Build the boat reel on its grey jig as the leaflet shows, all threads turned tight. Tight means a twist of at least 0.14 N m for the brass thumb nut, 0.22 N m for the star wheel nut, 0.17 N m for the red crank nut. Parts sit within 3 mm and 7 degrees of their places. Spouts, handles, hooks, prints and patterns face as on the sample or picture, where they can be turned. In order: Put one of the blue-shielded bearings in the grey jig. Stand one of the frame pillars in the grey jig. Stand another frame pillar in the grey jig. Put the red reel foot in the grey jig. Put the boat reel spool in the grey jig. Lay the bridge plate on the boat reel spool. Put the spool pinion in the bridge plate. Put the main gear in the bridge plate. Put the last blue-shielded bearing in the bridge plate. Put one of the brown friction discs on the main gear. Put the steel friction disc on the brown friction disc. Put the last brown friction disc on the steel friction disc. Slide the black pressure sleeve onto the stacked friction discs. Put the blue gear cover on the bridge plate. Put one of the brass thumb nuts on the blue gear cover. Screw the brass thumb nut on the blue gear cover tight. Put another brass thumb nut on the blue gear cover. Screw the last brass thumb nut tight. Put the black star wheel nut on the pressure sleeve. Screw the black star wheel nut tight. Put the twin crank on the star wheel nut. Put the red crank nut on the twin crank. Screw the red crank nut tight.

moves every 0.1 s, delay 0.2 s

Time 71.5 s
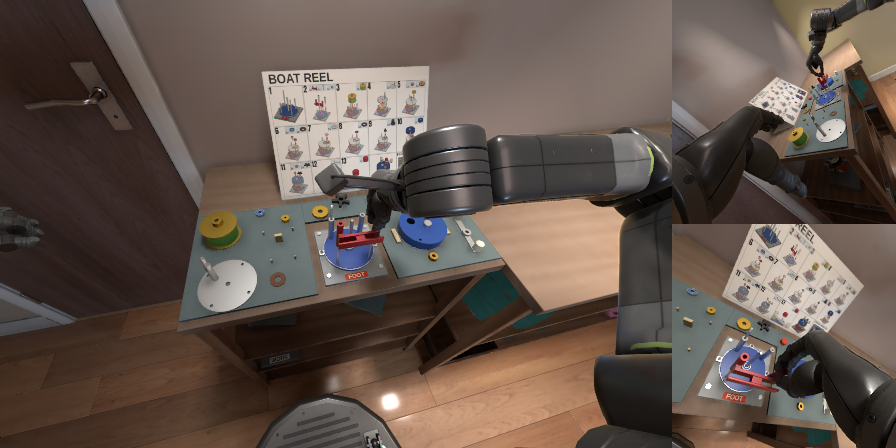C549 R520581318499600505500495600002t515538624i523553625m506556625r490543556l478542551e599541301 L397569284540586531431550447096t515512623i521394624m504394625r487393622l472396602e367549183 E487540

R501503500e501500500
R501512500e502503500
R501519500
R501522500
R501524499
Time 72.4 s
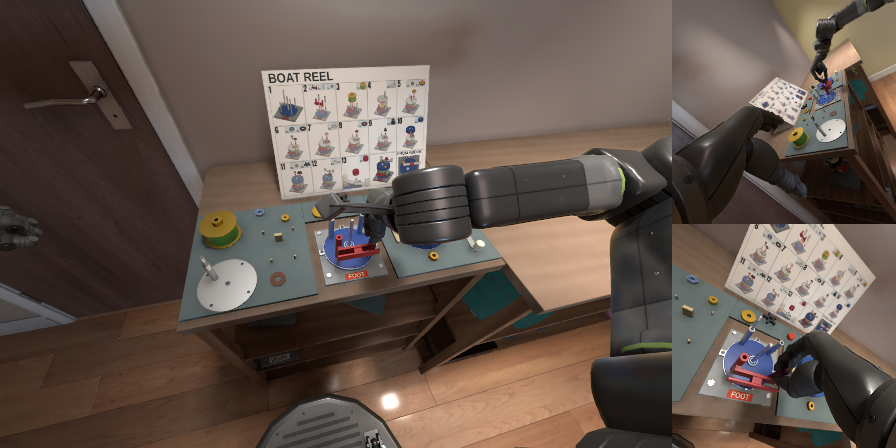C549 R520593318499600505500495600002t515538624i523553625m506556625r490543556l478542551e599547302 L397569284540586531431550447096t515512623i521394624m504394625r487393622l472396602e367549183 E487540

R501504499
hold
hold
R501499500
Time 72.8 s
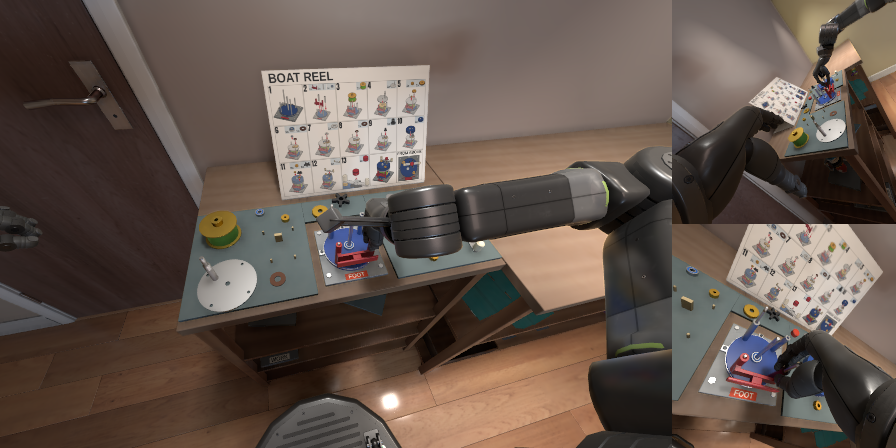C549 R520597318499600505500495600003t514538624i523554625m506556625r490543556l478542551e599549302 L397569284540586531431550447096t515512623i521394624m504394625r487393622l472396602e367549183 E487540

Rt500506499m500495498
Rt500502500i500499500m500498500
Rt500499500i500501500m500501500
Ri500502500m500501500
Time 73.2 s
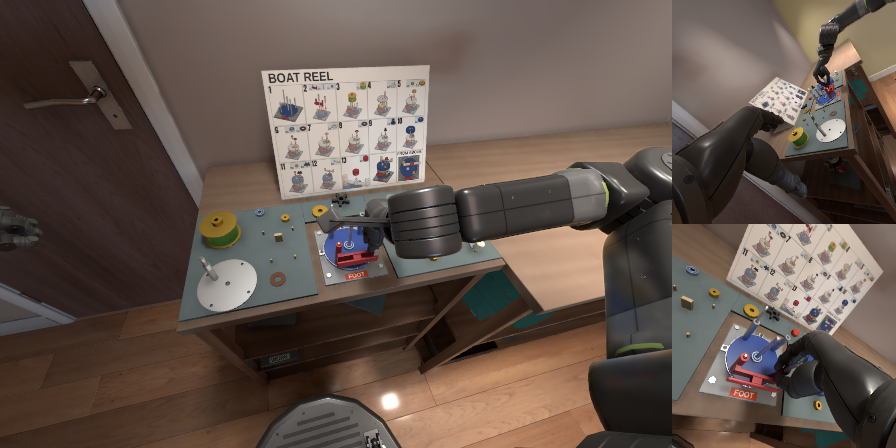C549 R520597318499600505500495600003t514537624i523554625m506556625r490543556l478542551e599549302 L397569284540586531431550447096t515512623i521394624m504394625r487393622l472396602e367549183 E487540

Rt500498499m500502499
Rt500498500i500503500m500502500
Rt500498500m500502500
Rt500499500
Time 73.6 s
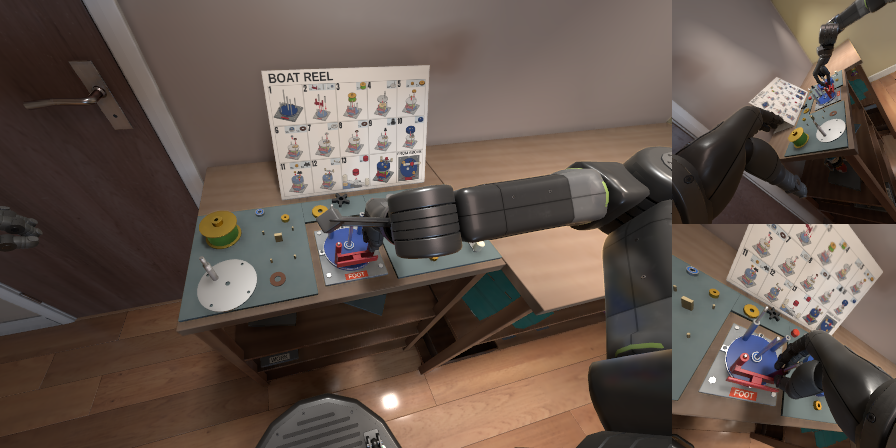C549 R520596318499600505500495600008t514535624i523557625m506559625r490543556l478542551e599549302 L397569284540586531431550447096t515512623i521394624m504394625r487393622l472396602e367549183 E487540

R501498499i500502500r500499502l500499501
R501488499t500499500r500498506l500500503
R501476500t501499500r500499504l500499504e501486499
R501464500i500501500m501501500r500498506l501497504e500479498
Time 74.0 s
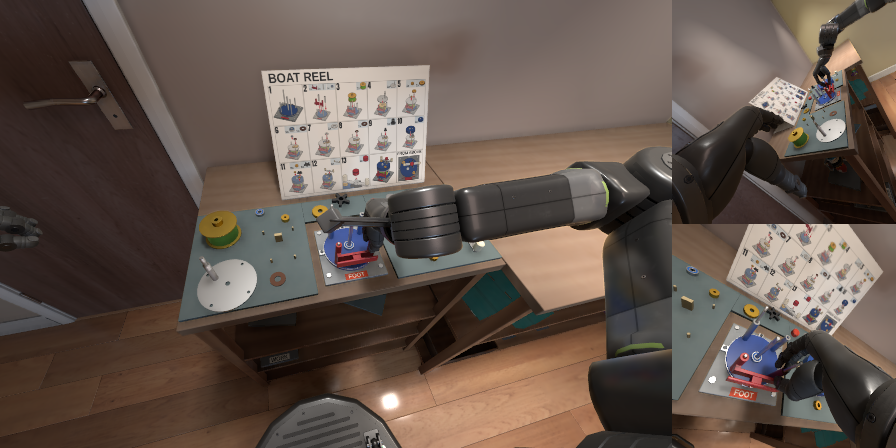C549 R520594318499600505500495600011t514534624i523560625m506560625r490542560l478541553e599548302 L397569284540586531431550447096t515512623i521394624m504394625r487393622l472396602e367549183 E487540

R500460500t501497500i500504500m501503500l501498505e499477498
R495466501t500491500i500509500m500509500
R488476502t500486500i500514500m500514500r500500502
R473486505499500500500t500483500i500516500m500516500r500500502l500500501
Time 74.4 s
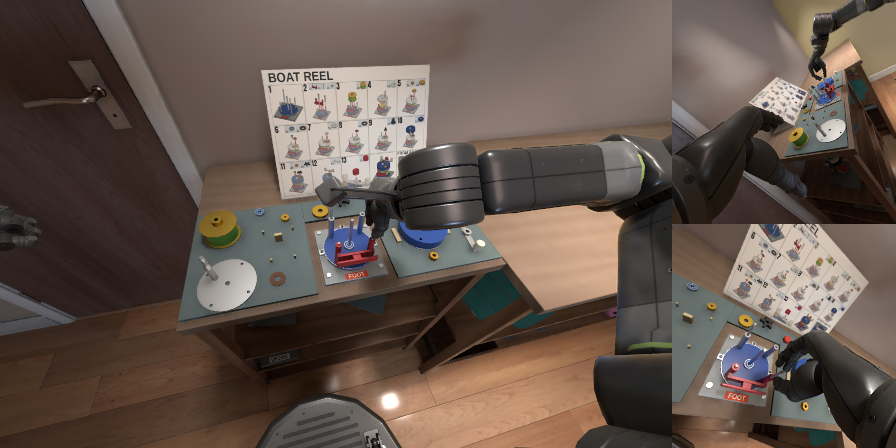C549 R519581319499600505500495600023t515528624i523566625m506566625r490540564l479539559e599540301 L397569283540586531431550447096t515512623i521394624m504394625r487393622l472396602e367549183 E487540

R459493508t500482500i500517500m500517500
R446499510499499500500t500482500i500517500m500517500e445491523
R442503510t500482500i500517500m500517500
R440504510499500500500t500486500i500513500m500514500
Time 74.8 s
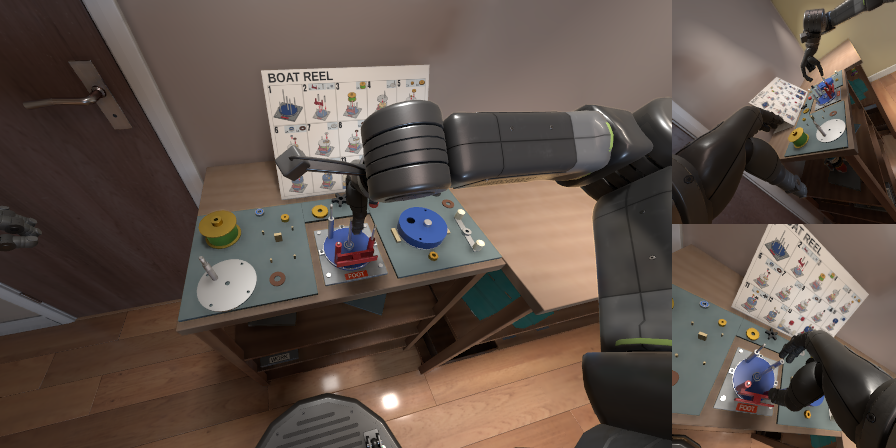C549 R505578321499600504500496600062t515508624i523586625m506585626r490540566l478539559e584537308 L397569283540587531431550447096t515512623i521394624m504394625r487393622l472396602e367549183 E487540

R441506510i500508500
R441508511
R441509511499499501500e443504504
R441509511e445504500
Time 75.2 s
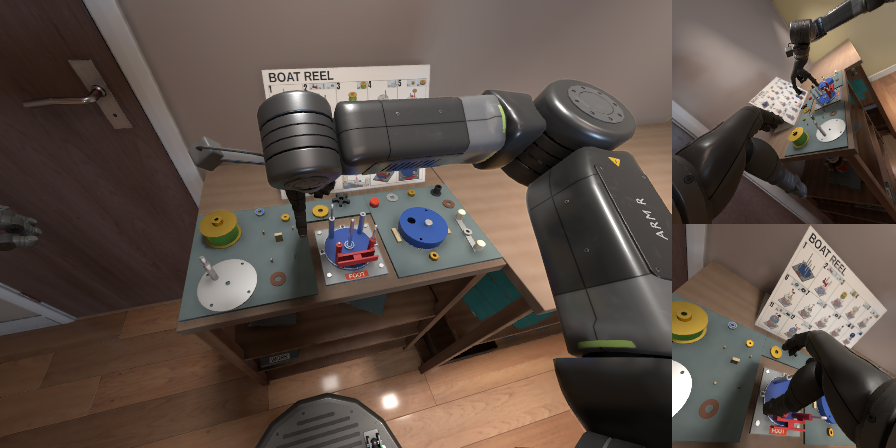C549 R482581325500600502500498600090t515494624i524599625m506599626r490540566l478539559e560537314 L397569283540587531431550447096t515512623i521394624m504394625r487393622l472396602e368549183 E487540

R442510510e444504496
R442512510500500500500e443507492
R443514510e444510489
R447515509e447510486
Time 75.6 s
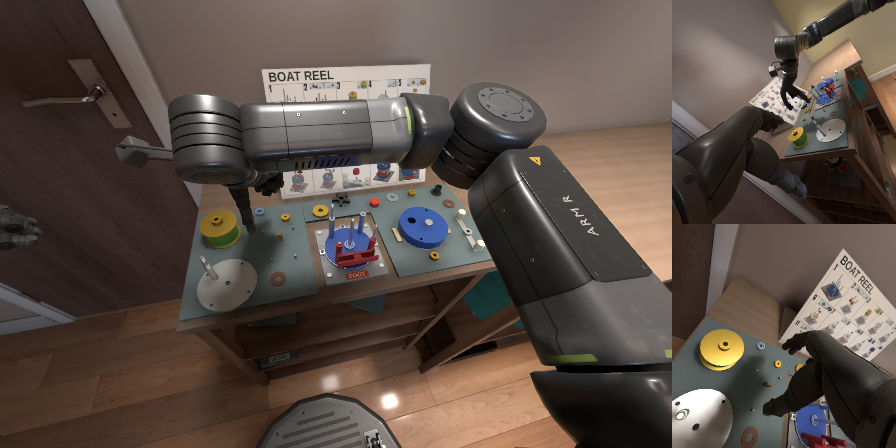C549 R459585330500600501499499600090t515494624i524599625m506599626r490540566l478539559e538538313 L398569283540587531431550447096t515512623i521394624m504394625r487393622l472396602e368549183 E487540

R454516508500499501500
R469515506
R484514504
R495509502500500501500
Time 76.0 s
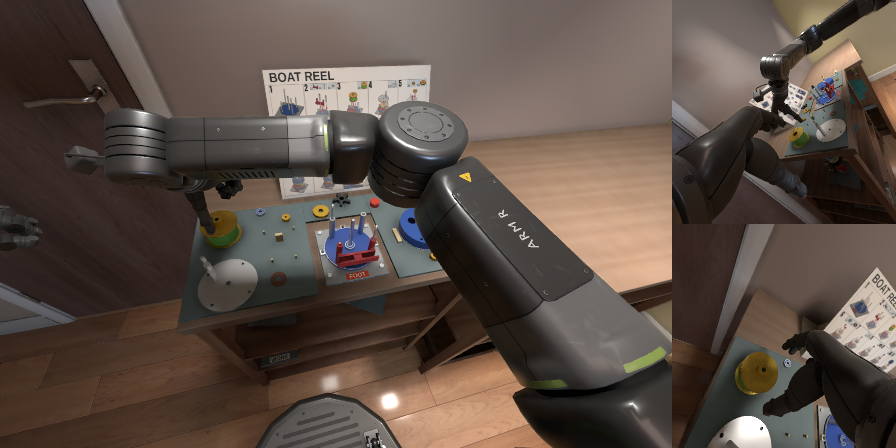C549 R440591333501600500498500600090t515494624i524599625m506599626r490540566l478539559e521542308 L398569283540586531431550447096t515512623i521394624m504394625r487393622l472396602e368549183 E487540

R499504501
hold
hold
hold
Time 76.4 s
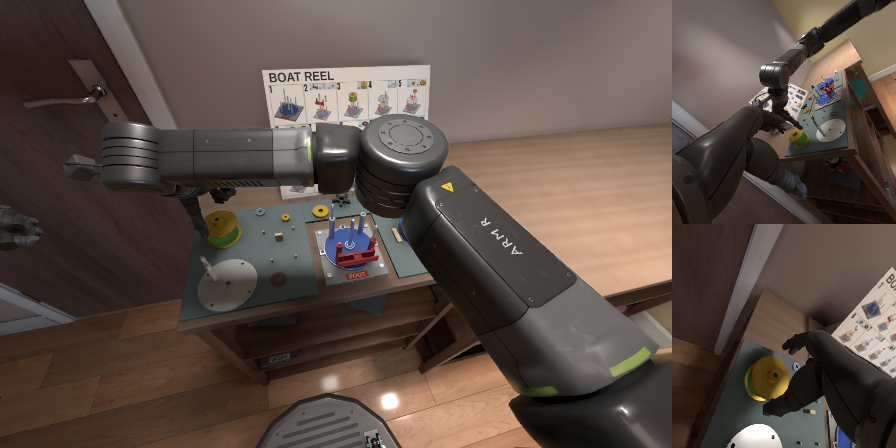C549 R438594333500600500498500600090t515494624i524599625m506599626r490540566l478539559e519544307 L398569283540586531431550447096t515512623i521394624m504394625r487393622l472396602e368549183 E487540

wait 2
R502506499
R501513499
R501519499
R501518499
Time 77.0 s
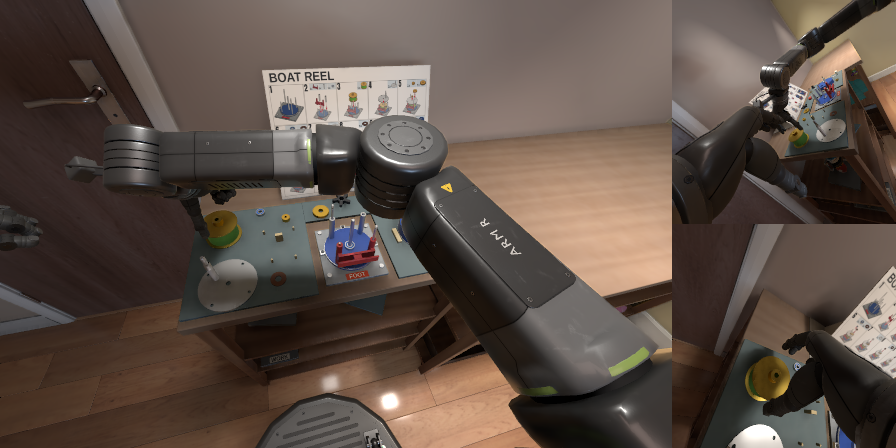C549 R439597333500600500499500600090t515494624i524599625m506599626r490540566l478539559e519546307 L398569283540586531431550447096t515512623i521394624m504394625r487393622l472396602e368549183 E487540

R501516499
R501513499
R501508499
hold
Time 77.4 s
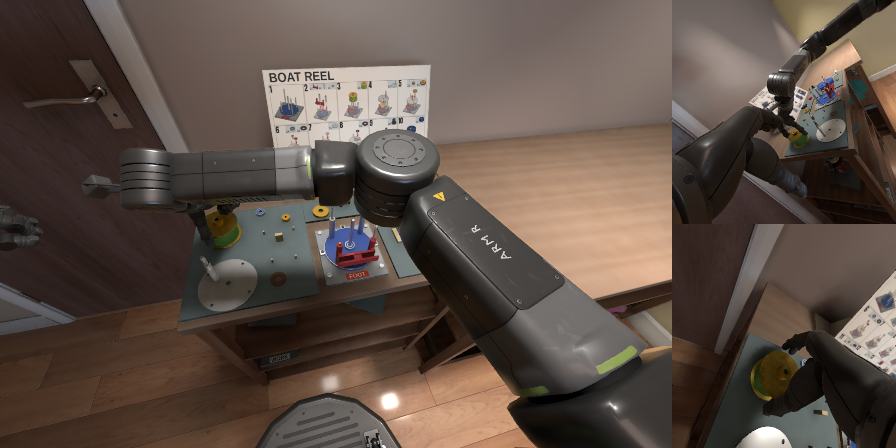C549 R438603333500600500498500600090t515494624i524599625m506599626r490540566l478539559e519550307 L398569283540586531431550447096t515512623i521394624m504394625r487393622l472396602e368549183 E487540

hold
Rt500503500i500497500m500498500
Rt500506500i500495500m500496500
Ri500495500m500496500
Rt500505500i500495500m500495500
Rt500505500i500495500m500495500
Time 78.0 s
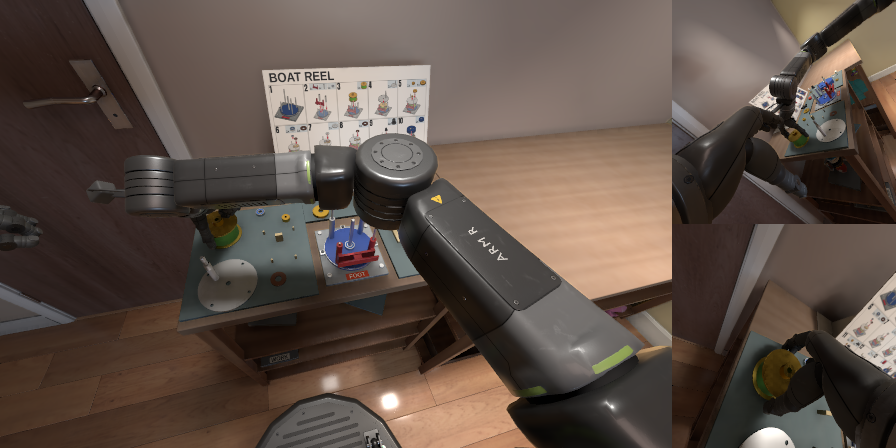C549 R438604333500600500498500600080t515500624i523594625m506596626r490540566l478539559e519550307 L398569283540586531431550447096t515512623i521394624m504394625r487393622l472396602e368549183 E487540

Rt500506500i500495500m500495500
Rt500505500i500495500m500495500
Rt500505500i500495500m500495500
Rt500499500i500501500m500495500
